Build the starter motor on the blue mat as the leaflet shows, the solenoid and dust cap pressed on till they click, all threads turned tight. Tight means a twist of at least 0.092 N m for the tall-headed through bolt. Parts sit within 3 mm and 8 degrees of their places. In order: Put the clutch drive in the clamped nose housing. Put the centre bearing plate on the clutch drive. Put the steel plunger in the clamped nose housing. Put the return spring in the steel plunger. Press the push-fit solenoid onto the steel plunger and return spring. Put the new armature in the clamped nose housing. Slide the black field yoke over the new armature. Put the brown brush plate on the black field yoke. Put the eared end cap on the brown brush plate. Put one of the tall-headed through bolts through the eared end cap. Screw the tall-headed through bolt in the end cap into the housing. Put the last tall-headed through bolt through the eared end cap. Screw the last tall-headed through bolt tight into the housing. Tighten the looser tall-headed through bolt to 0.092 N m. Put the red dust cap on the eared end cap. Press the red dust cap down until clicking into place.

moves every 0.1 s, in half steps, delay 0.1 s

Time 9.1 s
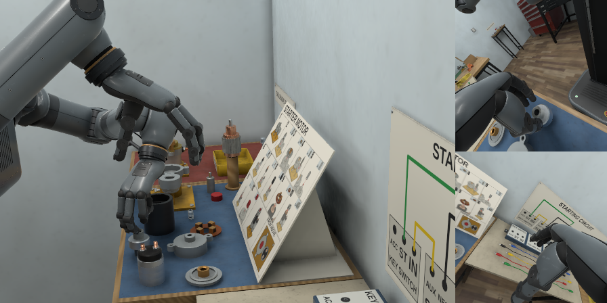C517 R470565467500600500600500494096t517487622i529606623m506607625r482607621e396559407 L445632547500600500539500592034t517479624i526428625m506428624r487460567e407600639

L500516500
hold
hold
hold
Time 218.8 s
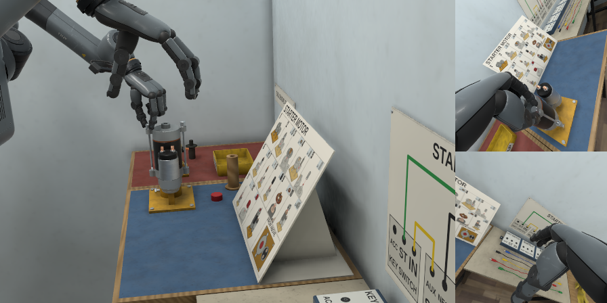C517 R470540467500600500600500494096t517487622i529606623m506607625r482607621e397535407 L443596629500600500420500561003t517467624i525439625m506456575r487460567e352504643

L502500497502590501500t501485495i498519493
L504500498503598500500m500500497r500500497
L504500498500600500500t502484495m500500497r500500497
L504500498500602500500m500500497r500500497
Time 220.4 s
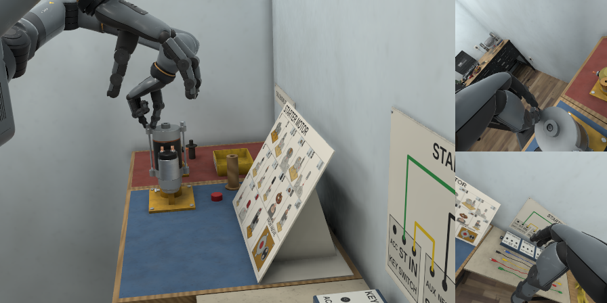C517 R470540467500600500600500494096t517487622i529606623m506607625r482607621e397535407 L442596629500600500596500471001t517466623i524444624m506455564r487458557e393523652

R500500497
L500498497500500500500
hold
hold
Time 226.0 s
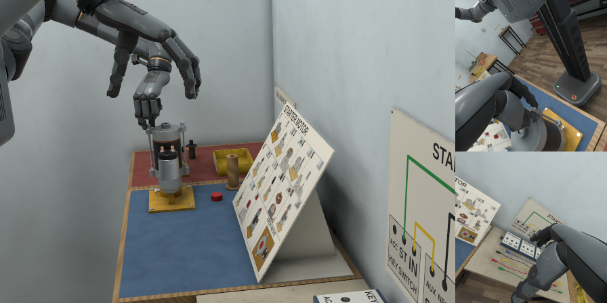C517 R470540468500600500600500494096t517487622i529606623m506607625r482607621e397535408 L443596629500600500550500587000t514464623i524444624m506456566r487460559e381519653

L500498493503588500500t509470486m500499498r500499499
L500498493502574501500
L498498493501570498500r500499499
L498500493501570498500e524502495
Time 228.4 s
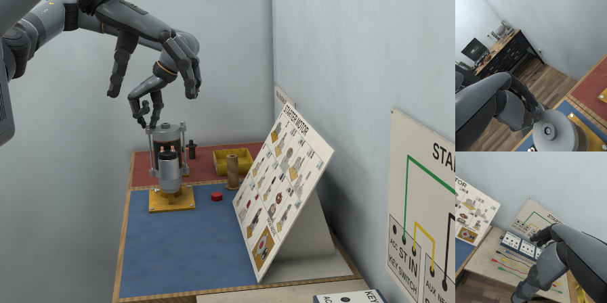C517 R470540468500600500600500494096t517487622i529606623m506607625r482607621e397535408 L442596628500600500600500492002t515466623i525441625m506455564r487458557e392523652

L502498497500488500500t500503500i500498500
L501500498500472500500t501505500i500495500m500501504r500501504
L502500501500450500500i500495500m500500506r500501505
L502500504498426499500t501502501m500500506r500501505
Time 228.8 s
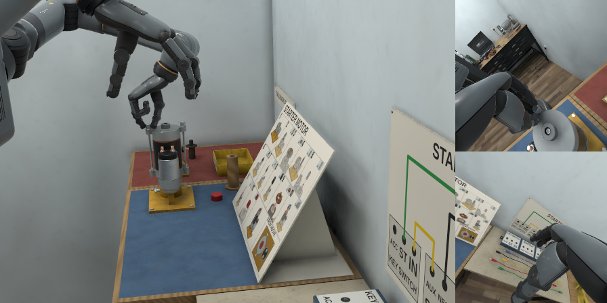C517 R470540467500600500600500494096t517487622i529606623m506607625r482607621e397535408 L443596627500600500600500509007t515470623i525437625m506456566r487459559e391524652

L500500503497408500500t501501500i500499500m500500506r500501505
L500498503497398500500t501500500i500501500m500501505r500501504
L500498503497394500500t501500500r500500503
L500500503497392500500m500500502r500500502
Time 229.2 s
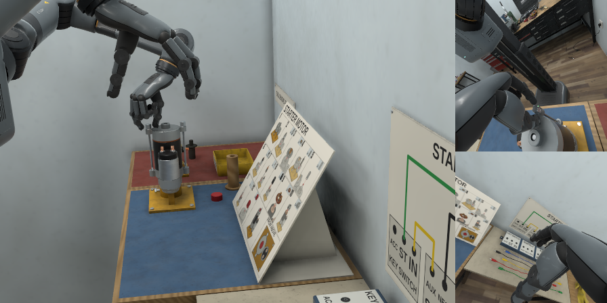C517 R470540467500600500600500494096t517487622i529606623m506607625r482607621e397535408 L443596628500600500570500572009t516471623i525435625m506456573r487460565e382520653

L500500503500392500500
L499500504500392500500e421462486
L499498504498394499500
L499498504497394498500
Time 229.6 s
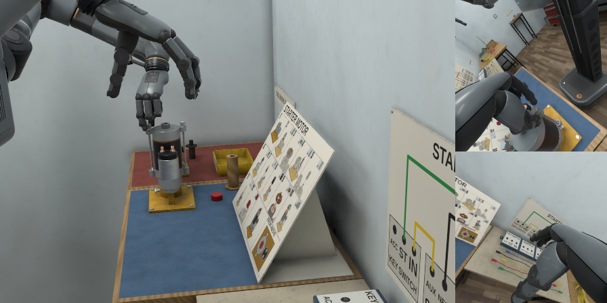C517 R470540467500600500600500494096t517487622i529606623m506607625r482607621e397535408 L443596628499600501495499600009t517472623i525436625m506456575r487460566e366512650

L496500505498392499500
L496500502498392499500
L496500502498394499500e438462456
L496500502498422499500
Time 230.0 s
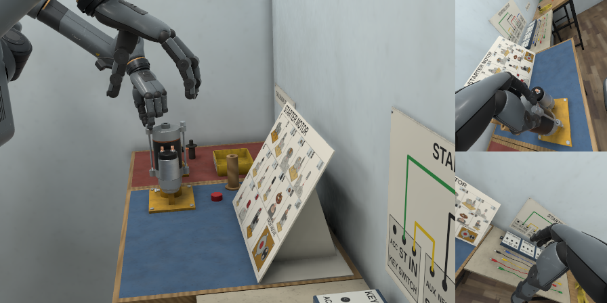C517 R470540467500600500600500494096t517487622i529606623m506607625r482607621e397535408 L443596629499600500424500564009t517472623i525436625m506456575r487460567e351503641

L498498499501466498500
hold
hold
hold
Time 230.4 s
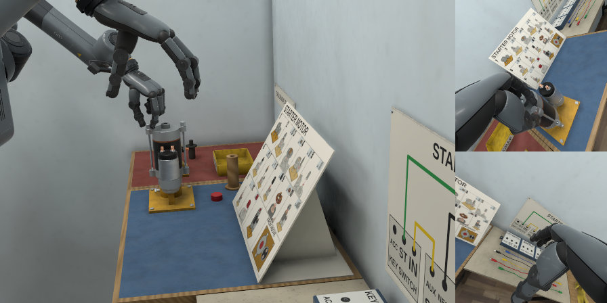C517 R470540467500600500600500494096t517487622i529606623m506607625r482607621e397535408 L443596629500600500410500543009t517472623i525436625m506456575r487460567e350501639

hold
L500500497500532500500
L502502497500564500500
L504502501500574500500
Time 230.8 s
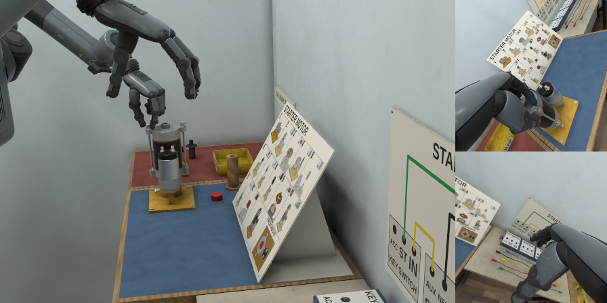C517 R470540467500600500600500494096t517487622i529606623m506607625r482607621e397535408 L443596628500600500418500558009t517472623i525436625m506456575r487460567e352504642

L504502501500570500500
L501500498500544500500
hold
L497498498
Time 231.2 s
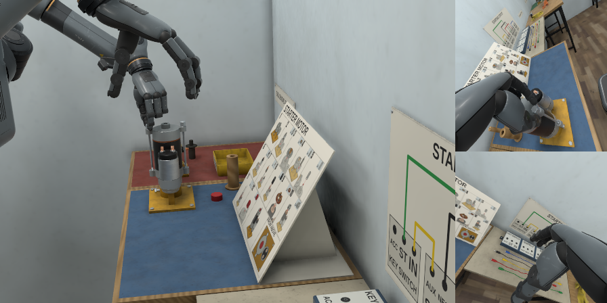C517 R471540467500600500600500494096t517487622i529606623m506607625r482607621e397535408 L444596629500600500449501586009t517472623i525436625m506456575r487460567e358507646

hold
hold
hold
L502502501
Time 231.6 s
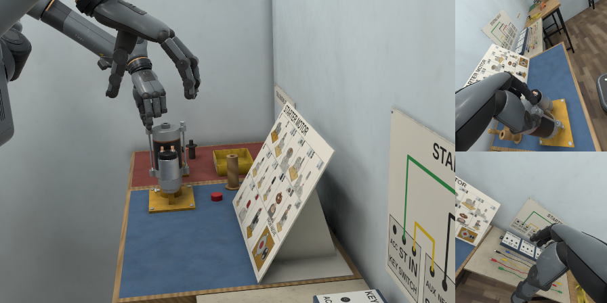C517 R470540467500600500600500494096t517487622i529606623m506607625r482607621e397535408 L443596629500600500448500586009t517472623i525436625m506456575r487460567e358507646

L502502504
hold
L500500500
hold
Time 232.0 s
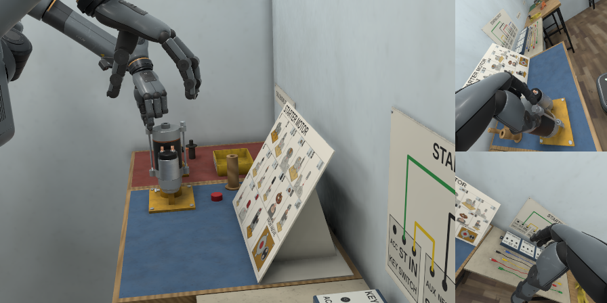C517 R470540467500600500600500494096t517487622i529606623m506607625r482607621e397535408 L444597629500600500448500585009t517472623i525436625m506456575r487460567e358508646

hold
L498498499
L500498497
L500498497
hold
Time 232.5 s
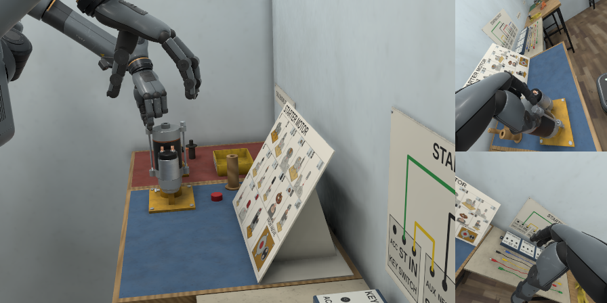C517 R470540467500600500600500494096t517487622i529606623m506607625r482607621e397535408 L444596629500600500448500585009t517472623i525436625m506456575r487460567e358507646

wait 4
L498498499
hold
hold
hold
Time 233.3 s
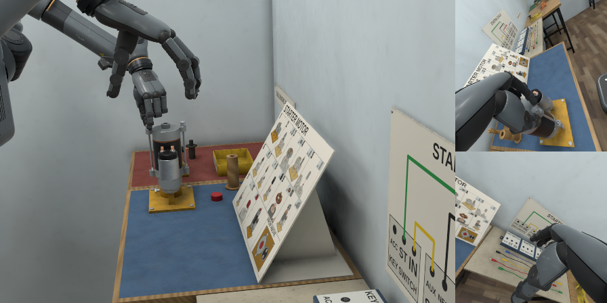C517 R470540467500600500600500494096t517487622i529606623m506607625r482607621e397535408 L443596629500600500448500585009t517472623i525436625m506456575r487460567e358507646

Lt500496500i500504500
L500502500
L500502500500502500500t500496500i500504500
L500500500500506500500t500496500i500504500
L500500500500506500500t500501500i500504500
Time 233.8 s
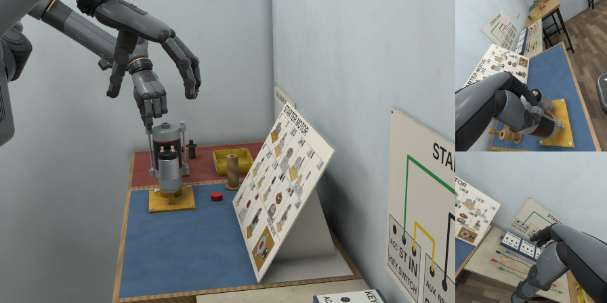C517 R470540467500600500600500494096t517487622i529606623m506607625r482607621e397535408 L443596629500600500450500586003t517468624i525440625m506456575r487460567e358508646

L502500501500504500500i499505500
L500500500500506500500t501493498i500506498
L500500500500510500500t502481494i499517493m500500497r500500498
L500500500500532500500t503474490i498523488r500500497
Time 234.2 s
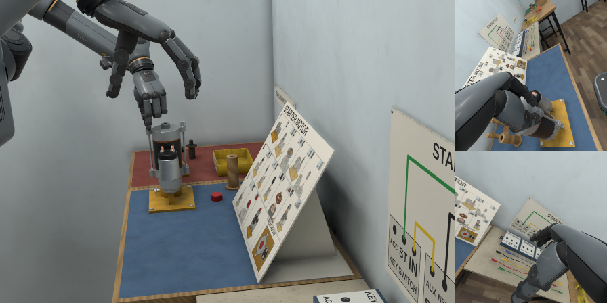C517 R470540467500600500600500494096t517487622i529606623m506607625r482607621e397535408 L443596628500600499454500589001t516467623i524443625m506456574r487460566e360508647

L501500498501556498500t502482494i499516492m500500497
L502500497503566500500t502486496i499514494m500500497r500500497
L502500497502568501500t503483494i499517492m500500497r500500497
L502500497502568501500t503479493i498520491m500500497
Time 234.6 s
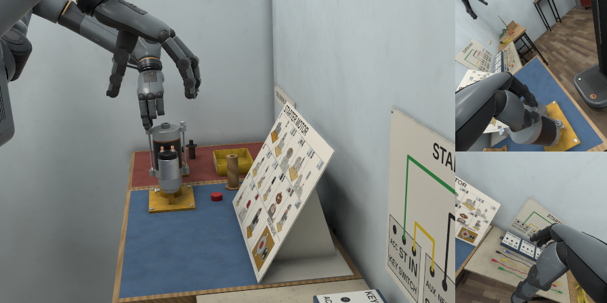C517 R470540467500600500600500494096t517487622i529606623m506607625r482607621e397535408 L443596628500600500506500600000t517466623i524443624m506456569r487460562e369513651

L500500497500568500500t503476491i498523489m500500497r500500497
L500500497500562500500t503473489i498526487m500500497
L500500497502558501500t504470486i498528484m500500497r500499497
L501500496503552500500t504469486i497530483m500500497
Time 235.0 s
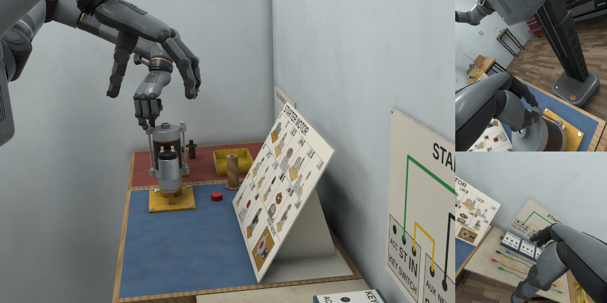C517 R470540467500600500600500494096t517487622i529606623m506607625r482607621e397535408 L443596628500600500545500589000t516465623i524443624m506456566r487460559e379518653

L501500496501546498500r500499498
L500500497500544500500m500499498r500499499
L501500496502542501500
L501500496502532501500
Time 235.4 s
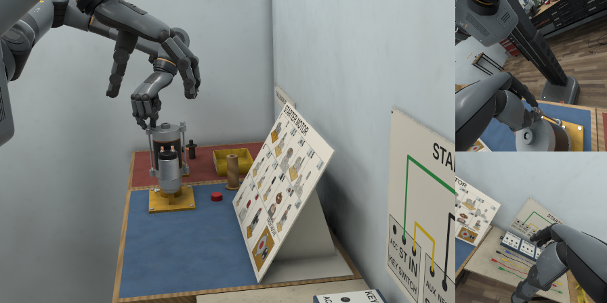C517 R470540467500600500600500494096t517487622i529606623m506607625r482607621e397535408 L443596628500600500572500570000t516465623i524444624m506455564r487458557e384521653

L502500497500518500500r500499499
L502500497501512498500
L501500498501512498500
L502500497500512500500
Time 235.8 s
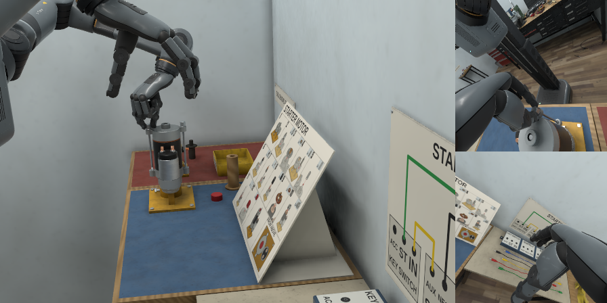C517 R470540467500600500600500494096t517487622i529606623m506607625r482607621e397535408 L443596628500600500579500561000t516465623i524444624m506455563r486457556e386522653

L502500497500510500500
L502500497500512500500
L502500497501512498500
L502500497501512498500
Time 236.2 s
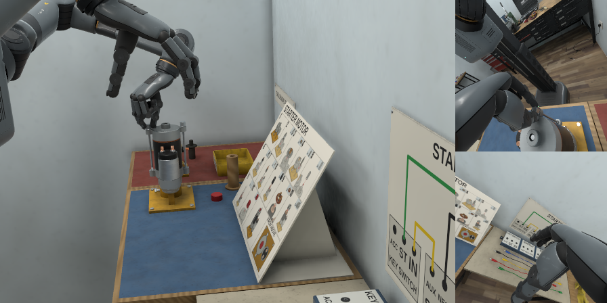C517 R470540467500600500600500494096t517487622i529606623m506607625r482607621e397535408 L443596628500600500584500554000t516465623i524443624m506455563r486457556e387523653

L502500497500512500500
L502500497500512500500t506469485i498529483
L502500497500512500500
L502500497500512500500
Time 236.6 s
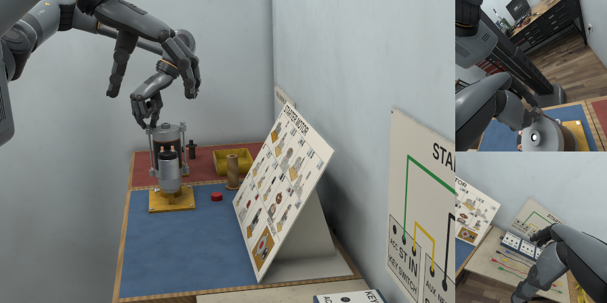C517 R470540467500600500600500494096t517487622i529606623m506607625r482607621e397535408 L443596628499600500588501547000t516465623i524443624m506455563r486457556e388523653

L502500497501512498500
L500500497500512497500
L500500497498512499500
L501500498500512500500
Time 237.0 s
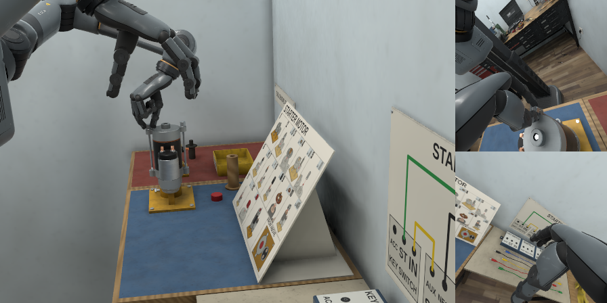C517 R470540467500600500600500494096t517487622i529606623m506607625r482607621e397535408 L443596628500600499592500539000t517465623i524443624m506455563r486457556e389524653

L502500497501512498500
L500500497501520498500e507496498
L500500497500528500500
L501500498500520500500
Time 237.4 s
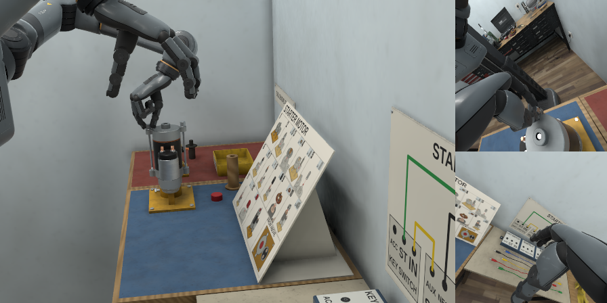C517 R470540467500600500600500494096t517487622i529606623m506607625r482607621e397535408 L443596628500600500597500526000t518465623i524442624m506455563r486457556e391524652

L501500498
hold
L500500500500500500500
hold
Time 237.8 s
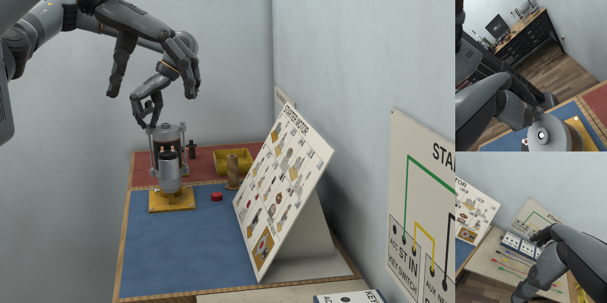C517 R470540467500600500600500494096t517487622i529606623m506607625r482607621e397535408 L443596628500600499597501524000t518465623i524442625m506455563r486457556e391524652

hold
hold
hold
L498500499501514498500
L497498498501528498500t502469486i498530484
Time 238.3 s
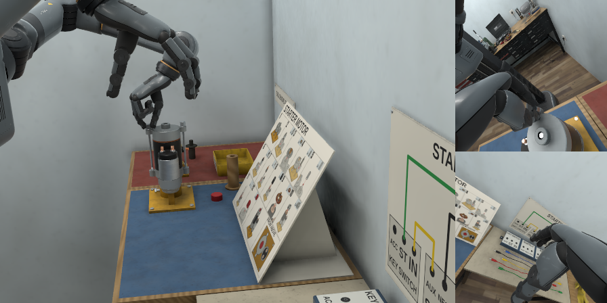C517 R470540467500600500600500494096t517487622i529606623m506607625r482607621e397535408 L443596628500600500598500520000t518465623i524442625m506455563r486457556e391524652

L497498498500534500500
L498498499500534500500
L500500503503520500500
L506498505i498528483
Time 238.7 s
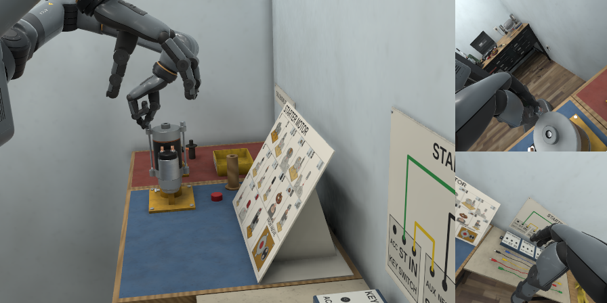C517 R470540467500600500600500494096t517487622i529606623m506607625r482607621e397535408 L441596627499600500600501499000t514448617i524447623m506455563r486457556e392524652

Lt506486493i498527484
hold
L504502501500500500500t503511507i500495502m500502512r500502510
Lt503511505i500499500
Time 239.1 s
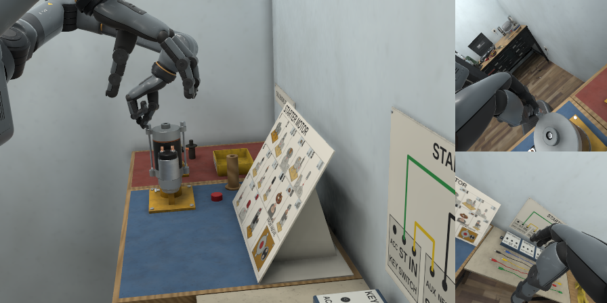C517 R470540467500600500600500494096t517487622i529606623m506607625r482607621e397535408 L441596627499600500600501499000t514449619i524447623m506456565r487458558e392524652

Lt504498499i499511495m500501507r500501507
Lt506482491i498526487m500499498r500500499
Lt507478488i498530483m500500497
Lm500500497r500500497
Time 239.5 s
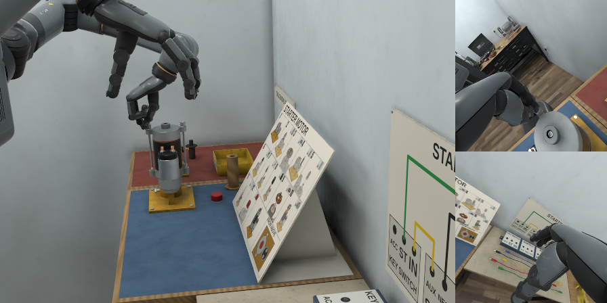C517 R470540467500600500600500494096t517487622i529606623m506607625r482607621e397535408 L441597627499600500600501498000t514449619i524448624m506456571r487459563e392524652

Lm500500497r500500497
Lt506482489i498525484
L504502501500500500500m500500497r500500497
Lt506483490m500500497
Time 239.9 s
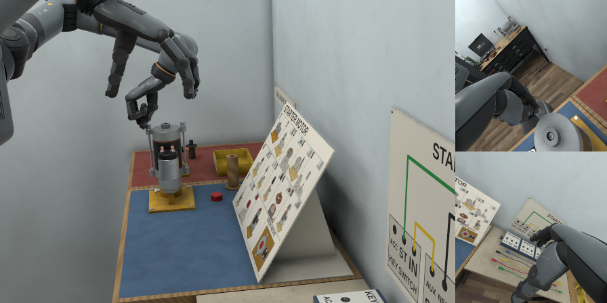C517 R470540467500600500600500494096t517487622i529606623m506607625r482607621e397535408 L440597627498600500600502498000t513447617i524451622m506455569r487459560e392524652

Lt505485490i498522486m500500497r500499497
Lt505486491m500500497
L509498502t505487491i498521488m500500498
L513496502t504496497i499512494m500501500r500500502
L516494505501500496500t500514503i500495502m500500501r500501505
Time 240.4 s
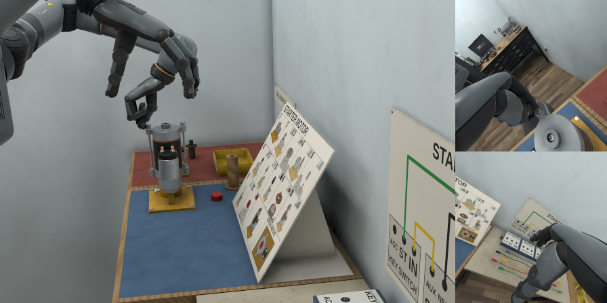C517 R470540467500600500600500494096t517487622i529606623m506607625r482607621e397535408 L440597627498600500600502498000t513445616i524452622m506453568r487458557e392524652

L516494505t498526505i502484504m500502504r500501508
Lt498526505i502483504r500501507
Lt501520504i501487502m500501504
Lt504509502i501495500m500501504
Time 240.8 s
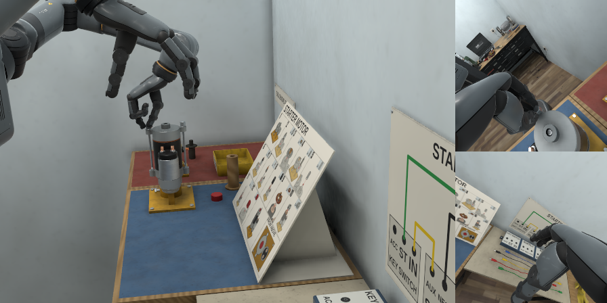C517 R470540467500600500600500494096t517487622i529606623m506607625r482607621e397535408 L443596627500600500600500498007t511469621i525435627m506455572r487460566e392524652

Lt504502501i500501499m500501503
Lt503499501
R500500500
hold
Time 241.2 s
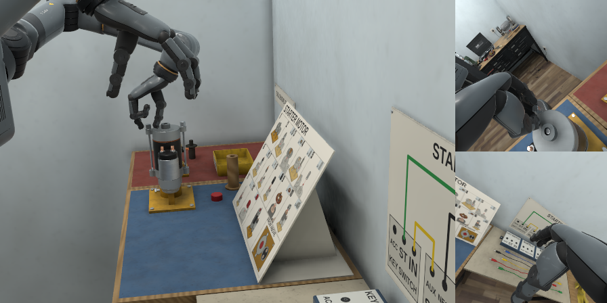C517 R470540467500600500600500494096t517487622i529606623m506607625r482607621e397535408 L442596627500600500600500498012t515474622i525434626m506456575r487460566e392524652

R500500500 L502498501i500501500
L500496500i500501499
L498490499t501499501i500501499
L498486499
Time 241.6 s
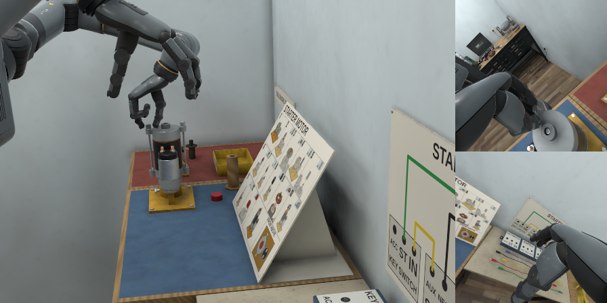C517 R470540467500600500600500494096t517487622i529606623m506607625r482607621e397535408 L443596628500600500600500498011t516473623i525435625m506456575r487460566e392524652

L500484500
L500484500500498500500
L500490500500486500500
L500496500500472500500
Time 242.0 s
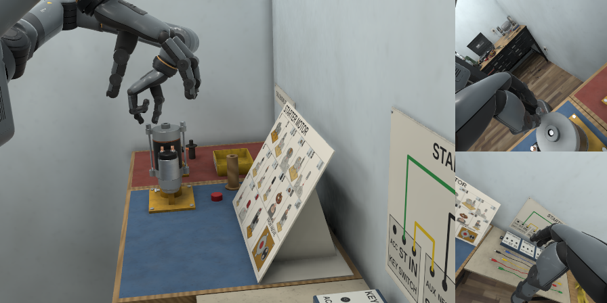C517 R470540467500600500600500494096t517487622i529606623m506607625r482607621e397535408 L442592628500600500600500500010t517472624i525435625m506456575r487460566e391523652

L500500503499458502500
L500500503499450502500
L500500503500446500500
L500500503498444499500
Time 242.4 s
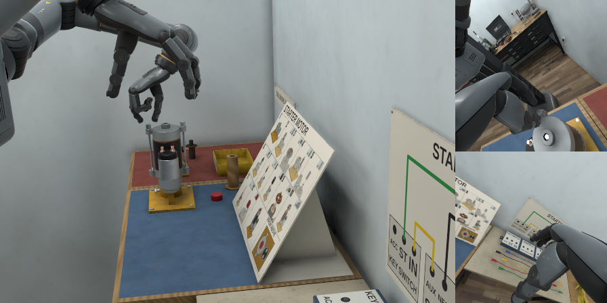C517 R470540467500600500600500494096t517487622i529606623m506607625r482607621e397535408 L443592628500600500594500533010t517472624i525435625m506456575r487460566e388522652

L500500500498444499500
L500500500500444500500
L500500503500444500500
L500500503498444499500
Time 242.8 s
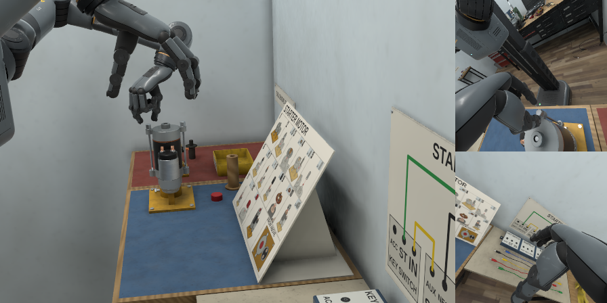C517 R470540467500600500600500494096t517487622i529606623m506607625r482607621e397535408 L443592628500600501572500570010t517472624i525435625m506456575r487460566e382520653

L500500503498444499500
L500500503498444499500
L500498500498444499500
L500498500497444500500
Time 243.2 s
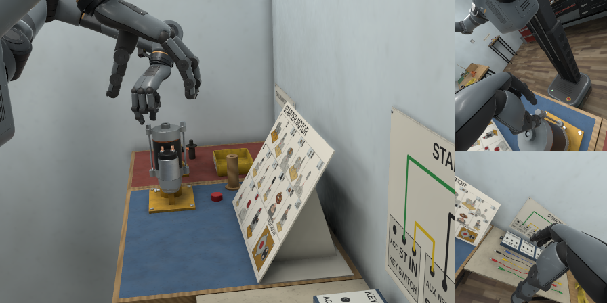C517 R470540467500600500600500494096t517487622i529606623m506607625r482607621e397535408 L443592628500600500535500593010t517472624i525435625m506456575r487460566e374515652

L500500503499444502500
L500500503500444500500e457484491
L499500502498444499500
R500500500 L500500503498446499500
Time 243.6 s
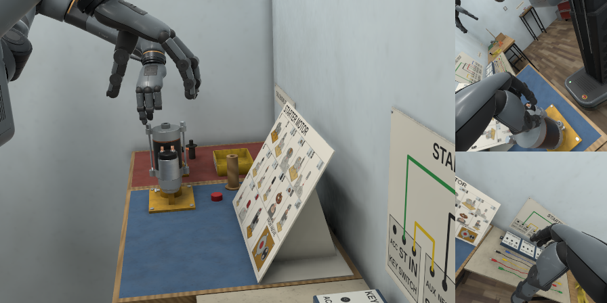C517 R470540467500600500600500494096t517487622i529606623m506607625r482607621e397535408 L443592628500600500493500600010t517472624i525435625m506456575r487460566e365511649

L499500502500446500500
L500500500500444500500
L502500501500446500500
L500500503498452499500
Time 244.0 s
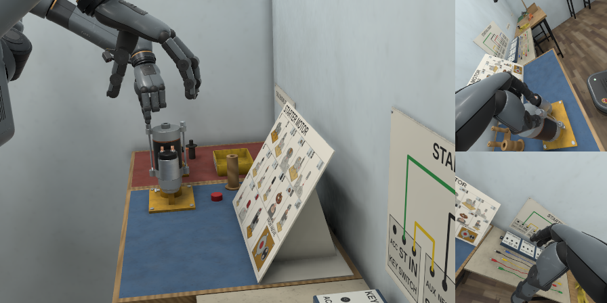C517 R470540467500600500600500494096t517487622i529606623m506607625r482607621e397535408 L443592629499600500447500585010t517472624i525435625m506456575r487460566e357506645

L499500502500462497500
L500498500501474498500
L500500500500488500500
hold
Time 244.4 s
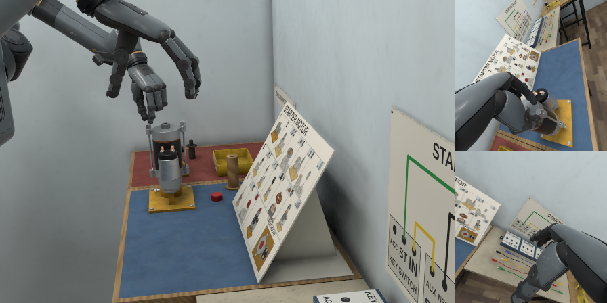C517 R470540467500600500600500494096t517487622i529606623m506607625r482607621e397535408 L443592629500600500431500572010t517472624i525435625m506456575r487460566e353504642

L500500500500500500500
hold
hold
L500502500500508500500
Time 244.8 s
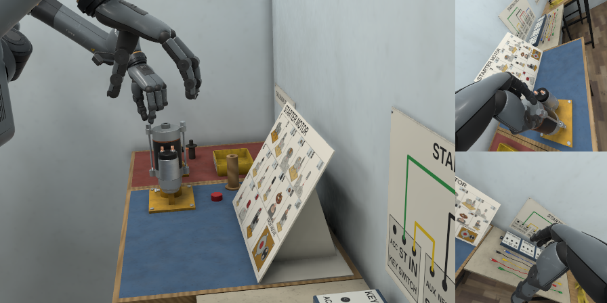C517 R470540467500600500600500494096t517487622i529606623m506607625r482607621e397535408 L443592629500600500431500572010t517472624i525435625m506456575r487460566e353503642

L500504500500514500500
L500504500500516500500
L500504500500516500500
L500504500500516500500
